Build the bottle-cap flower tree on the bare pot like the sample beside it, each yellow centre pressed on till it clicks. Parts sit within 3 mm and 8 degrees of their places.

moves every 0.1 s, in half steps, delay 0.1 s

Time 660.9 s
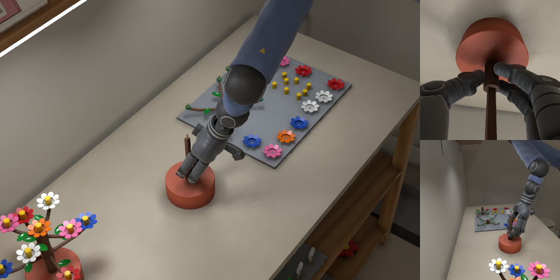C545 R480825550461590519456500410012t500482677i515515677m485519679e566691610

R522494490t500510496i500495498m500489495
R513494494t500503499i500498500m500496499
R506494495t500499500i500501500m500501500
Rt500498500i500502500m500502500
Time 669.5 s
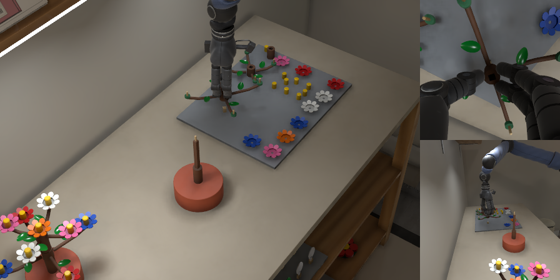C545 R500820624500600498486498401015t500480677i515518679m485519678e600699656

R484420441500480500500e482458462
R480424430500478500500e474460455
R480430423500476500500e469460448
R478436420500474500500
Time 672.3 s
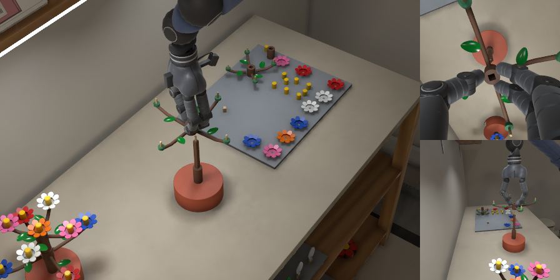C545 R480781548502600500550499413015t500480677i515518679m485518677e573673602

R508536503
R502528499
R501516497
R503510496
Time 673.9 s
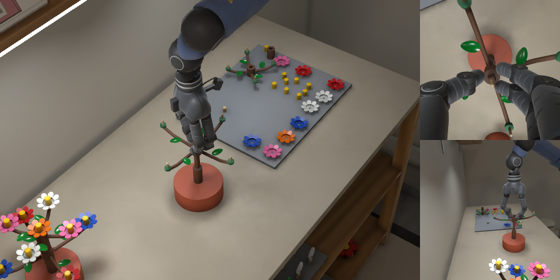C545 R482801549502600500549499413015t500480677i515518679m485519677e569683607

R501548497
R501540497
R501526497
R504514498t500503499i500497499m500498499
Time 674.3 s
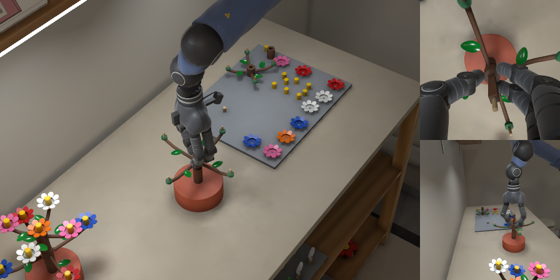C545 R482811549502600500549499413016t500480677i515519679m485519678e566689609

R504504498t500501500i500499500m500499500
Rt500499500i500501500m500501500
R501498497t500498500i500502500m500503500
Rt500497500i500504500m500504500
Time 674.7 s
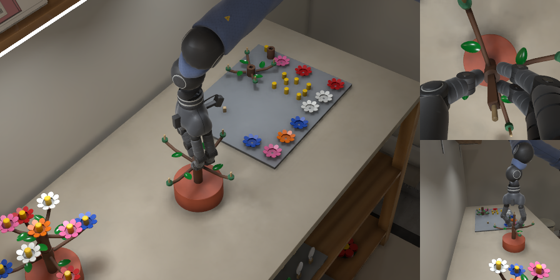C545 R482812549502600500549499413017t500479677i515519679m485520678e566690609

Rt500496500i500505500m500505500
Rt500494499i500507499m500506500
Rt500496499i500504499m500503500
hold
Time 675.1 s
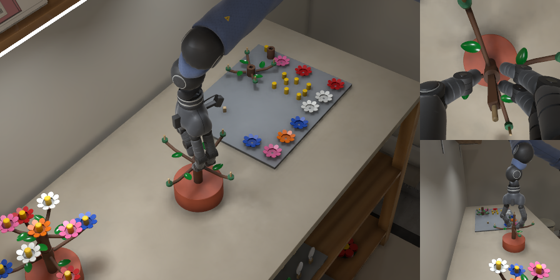C545 R482812549502600500549499413028t500474677i515525679m485525678e566690609

hold
R501496497
R501490497
R501484497
R501480497
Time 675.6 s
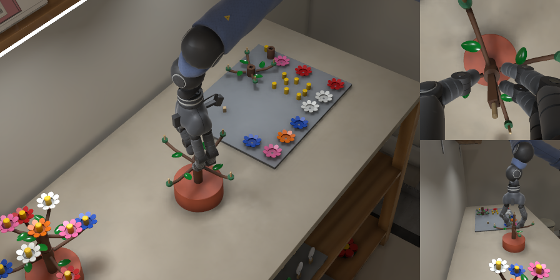C545 R482811549502600500549499413030t500473676i515526678m485526678e566690609

R501480497
R502486499
hold
hold
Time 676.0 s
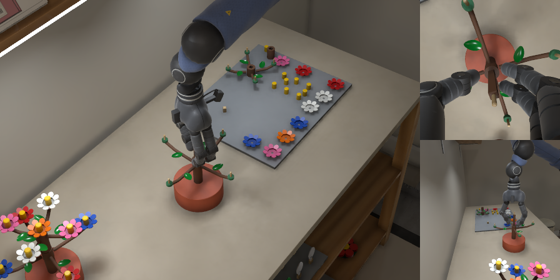C545 R482808550502600500549499413030t500473676i515526678m485526678e567688609

hold
hold
R503486496
R503470496
R501450497
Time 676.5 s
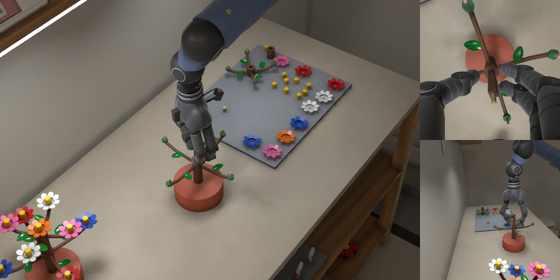C545 R482807550502600500549499413030t500473676i515526678m485526678e567688609

R501436497e510466484
R501430497
R501434497
R499448498
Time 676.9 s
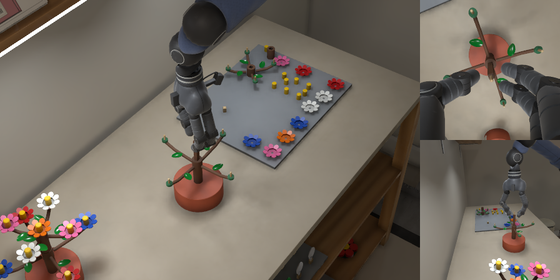C545 R482793549502600500549499413030t500473676i515526678m485526678e570680607

R499464498
R501482497
hold
hold
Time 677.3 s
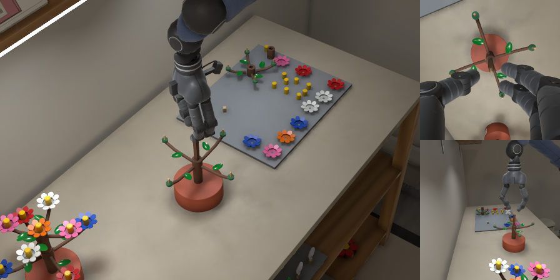C545 R482787549502600500549499413030t500473676i515526678m485526678e572676606

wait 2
Rt500491504i500509503m500509503
Rt500471507i500526505m500529506
Rt500452504i500548503m500551503
Rt500447497i500551498m500553497
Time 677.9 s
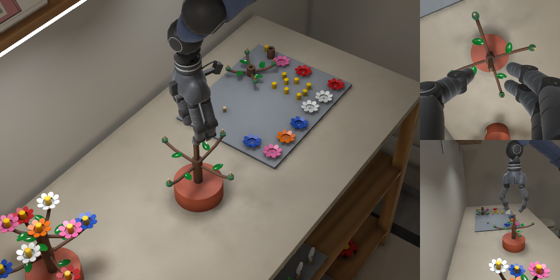C545 R482787549502600500549499413062t500456682i515541683m485542683e572676606

Rt500461494m500535495
Ri500523495m500521495
Rt500492497
Rt500497499
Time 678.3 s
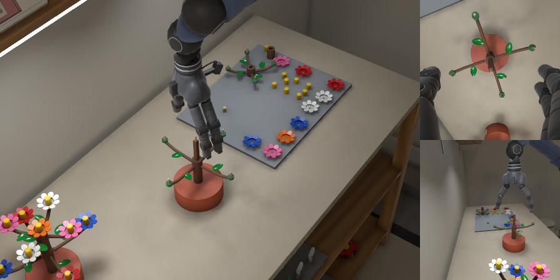C545 R482787549502600500549499413152t500410678i515587679m485588679e572676606

R504498498t500503499i500497499m500496499
R511502504t500511500i500489500m500488500
R519508513t500512500i500489500m500488500
R533516524t500511500i500489500m500489500
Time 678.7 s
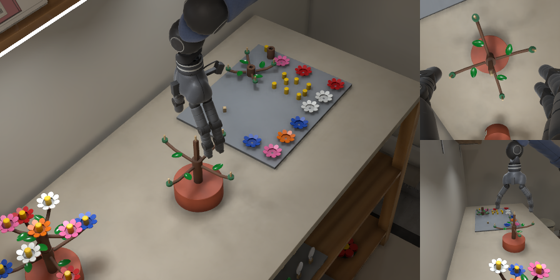C545 R483788551502600500549499413143t500416677i515582679m485582678e573677607

R544524532t500508499i500490499m500489499
R555530542t500506499i500490499m500489499e529510557
R563532550t500505500i500490500m500489500
R569532554t500506500i500488500m500487500
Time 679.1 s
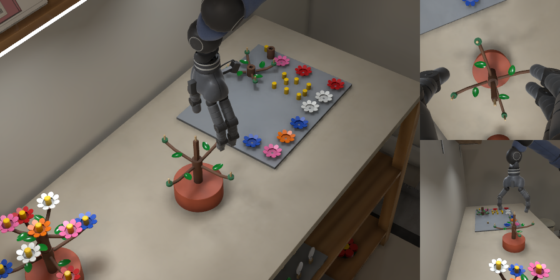C545 R494794559501600500549499413119t500426677i515569678m485568678e578678618

R569532554t500507500i500488500m500487500
R570532555499500498500t500508500i500488500m500488500e544516570
R568530554t500509500i500488500m500488500e548516568
R569528554t500509500i500488498m500487495e551518567
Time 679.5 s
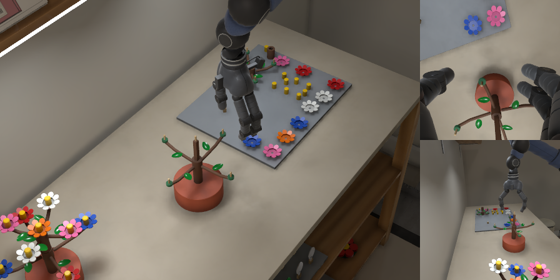C545 R509802572502600500549499413098t500434677i515556678m485554678e588681634

R570530555499500498500t500509500i500488494m500488491e553520566
R568530554t500509500i500488488m500492492e552522564
R568532554500500500500t500509500i500494493m500495493e556524562
R568534554498500501500t500510498i500496492m500496493e557526560
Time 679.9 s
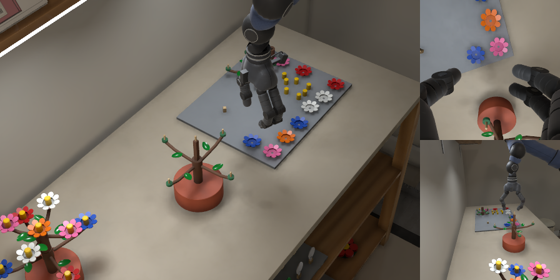C545 R524809584502600499549498413072t500445677i515540670m485540670e600684648

R569534554t500512491i500498495m500497495
R566538551t500512486i500498496
R563542550t500507496i500498498m500499499
R561546549499500498500t500500503i500498499m500498499e553534546
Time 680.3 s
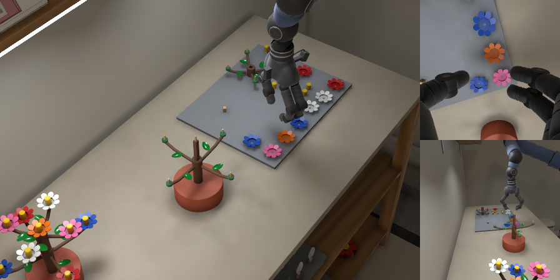C545 R539818596501600498550497413054t500460667i515537664m485537664e614690661

R558550543t500499502i500501500m500501500e548536541
R550552536t500502495i500501500m500501500e537538536
R535548528t500503496i500499500m500499500
R523538516t500500496i500501500m500501500
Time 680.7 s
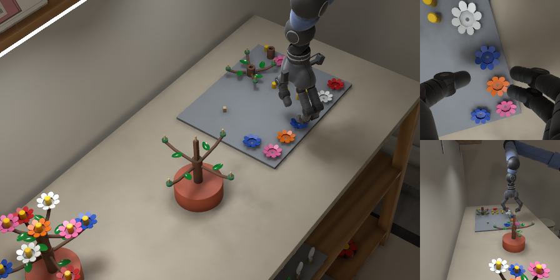C545 R550830606501600497549497413053t500461667i515537664m485537664e624698670

R512526507t500500498e511534519
R505510502i500501500m500501500e506528513
Rt500500498
Rt500500498
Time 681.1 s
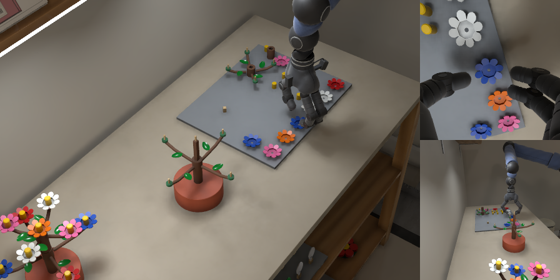C545 R553835608502600497549496413053t500461664i515537664m485537664e626704674

Rt500500499
R501498497
R502508499
R501516497
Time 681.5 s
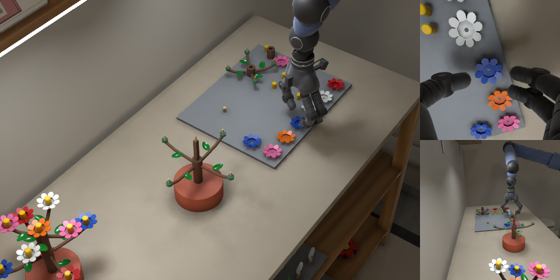C545 R553835608502600497549497413053t500461663i515537664m485537664e626704674

R501524497
R501526497
R501520497
R501510497
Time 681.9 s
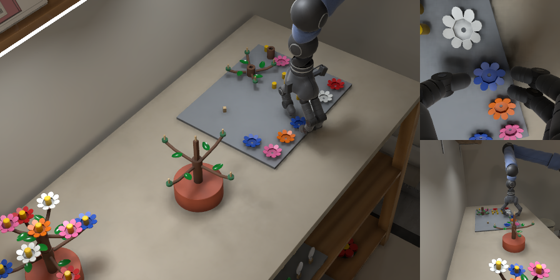C545 R553841608502600497549497413053t500461663i515537664m485537664e624707674

R501506497
R501504497e504522509
hold
hold
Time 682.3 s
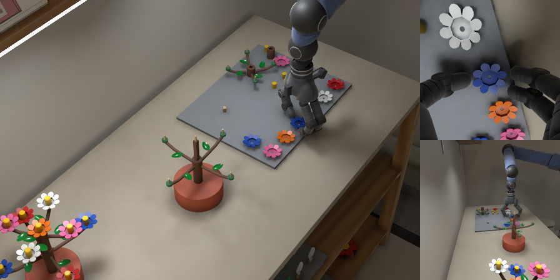C545 R553843608502600497549497413053t500461663i515537664m485537664e624710675

hold
Rt500508496i500491496m500492496
R501498497t500512496i500488496m500488496
Ri500489497m500489497
hold
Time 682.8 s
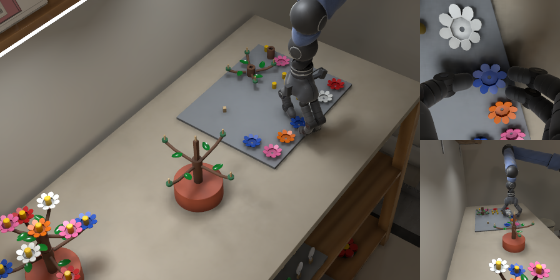C545 R553843608502600497549497413041t500467660i515531661m485531661e624710675

Rt500493503i500499500m500500499
Rt500494503i500498499m500499499
R501496497t500495502i500499499
R501488497t500504497i500494499m500494500
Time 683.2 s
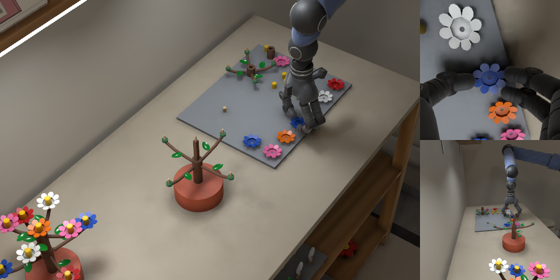C545 R553843608502600497549497413038t500466661i515527660m485527660e624710675

R501480497t500505496
R501476497
R502474499t500503499i500501500
R502474499t500507499
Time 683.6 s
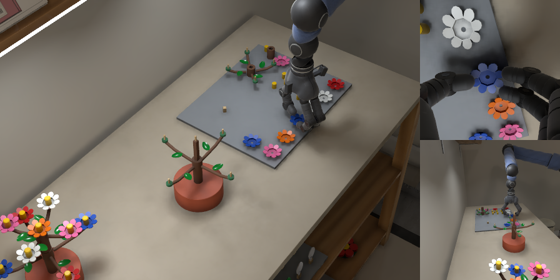C545 R553840608502600497549497413034t500467659i515525660m485523660e625709675

R501478497
Rt500508499
Rt500507499
Rt500507499
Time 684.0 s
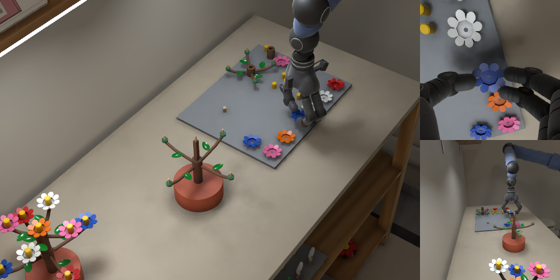C545 R553836607502600497549497413032t500470660i515527660m485524661e626707675

Rt500507498i500499499
R499490498t500503497i500498499m500497498
R498474496t500504497i500496499m500495498
R489456490
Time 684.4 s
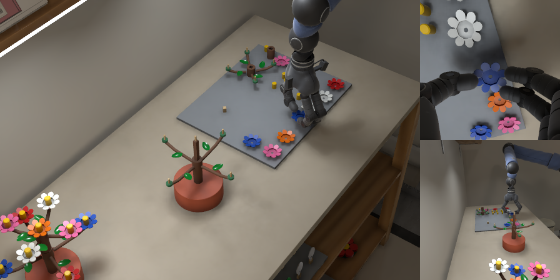C545 R553835608502600497549497413032t500472661i515529661m485525661e626707675

R475438481e490466483
R461430468e473456471
R444428456500502500500e458458462
R432434450500504500500e447464457
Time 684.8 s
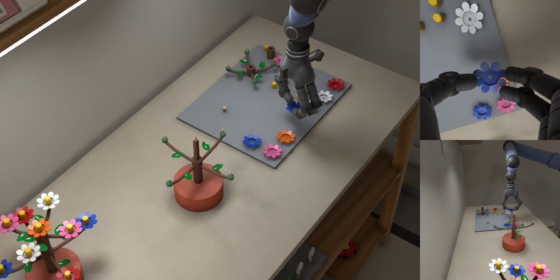C545 R547823604501600497549497413032t500471660i515528661m485524661e624699671

R426440446500504500500e439468451
R425446444500504500500e438474447
R422450442500504500500e437476446
R421456440500504500500e433480443
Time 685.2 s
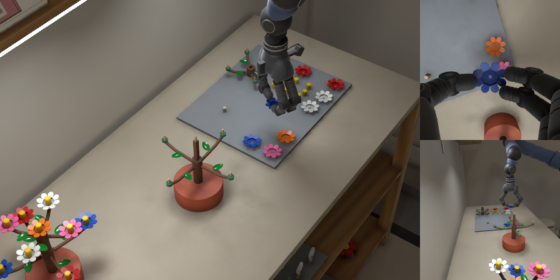C545 R531810593502600497547496412032t500471660i515528661m485524661e611691660

R420462438e432484439
R418470439501504502500e433490437
R416474440e434496434
R421480440501502502500e436500435
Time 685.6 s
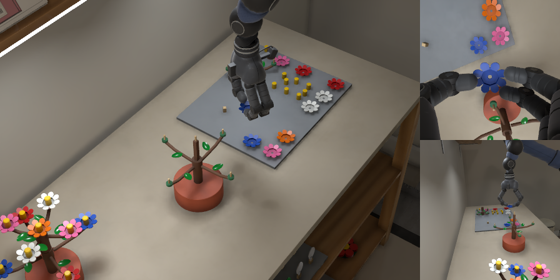C545 R513802580502600497544496410032t500471660i515528661m485524661e595686645

R427490444e441506440
R442500457e453510451
R461508470e466514470
R481508483e481512487
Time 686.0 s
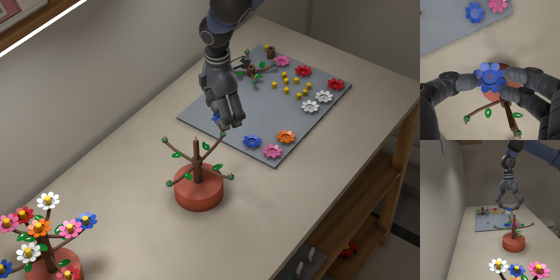C545 R497800569502600497543497410032t500471660i515528661m485524661e582686631

Re492508497
R501498497
hold
hold
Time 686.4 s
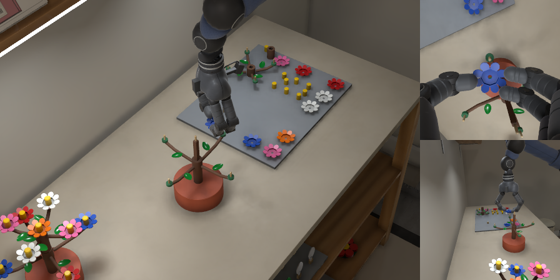C545 R494802567502600497543497410032t500471660i515528661m485524661e580687629

R512502503
R525506510500502500500
R525514510
R516522506
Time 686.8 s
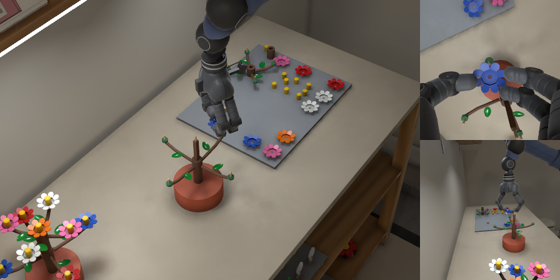C545 R496803568501600497543497410032t500471660i515528661m485524661e581688632

R507522501
R503514496
R501510497
R501510497
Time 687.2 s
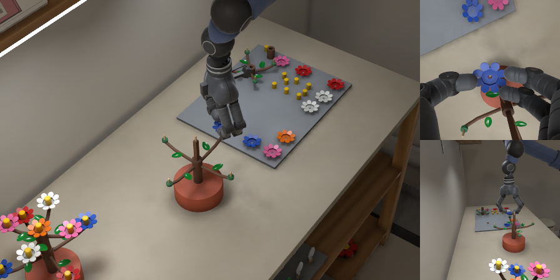C545 R498807569501600497543497410032t500471660i515528661m485524661e582691634

R501512497
R501510497m500496498
R501504497t500501500i500500501m500500501
Rt500494503i500506504m500508504
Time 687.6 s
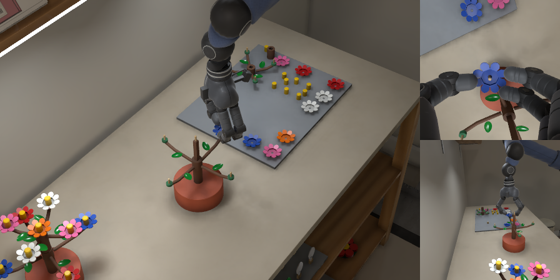C545 R498810569501600497542497410032t500471660i515528661m485524661e581693634

Rt500490505i500509505m500513505
Rt500489504i500511505m500514505
Rt500494502i500507503
Rm500504501
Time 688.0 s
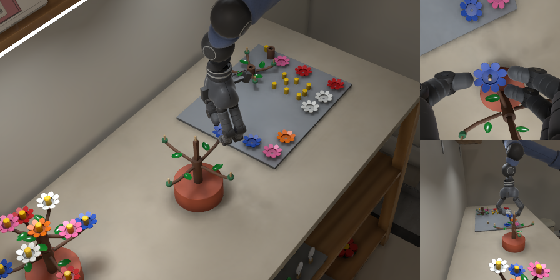C545 R498810569501600497542497410049t500463664i515536666m485535666e581693634

hold
hold
hold
Rt500499501
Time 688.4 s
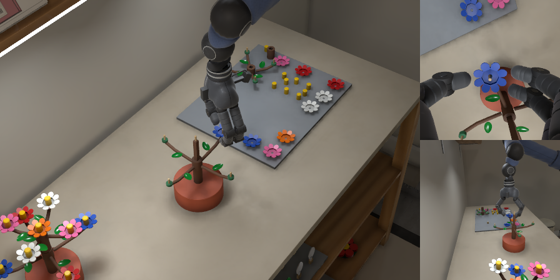C545 R498810569501600497542497410055t500461665i515539667m485539667e581693634

hold
hold
Rt500499500
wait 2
R502486499t500501499i500499500e504492498
R503474496t500504498i500498499m500498499e507484497
R509470491t500501499i500499500m500499500
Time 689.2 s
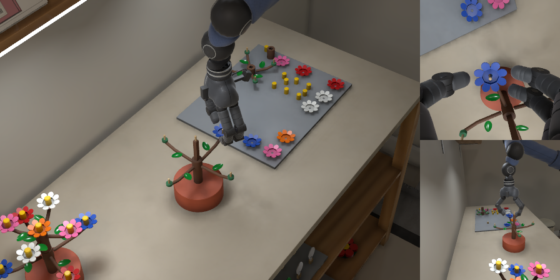C545 R498809569501600497542497410056t500460665i515539667m485539667e581692634

R522476485t500503499i500498499m500498499
R541482474500502500500m500498500
R560484463500506500500
R576488455500512500500i500499500m500499500e517496518
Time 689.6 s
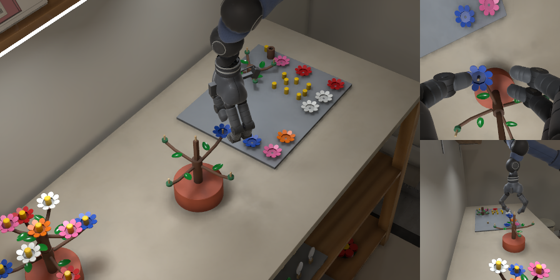C545 R505804565501600497541497409051t500463664i515537666m485537666e584689635

R588494452500518500500i500499500e517498518
R594502451499522498500m500500499e516504521
R594508456499524498500t500498499i500501498m500501498e514508520
R597516461499524498500t500499500i500501500m500501500
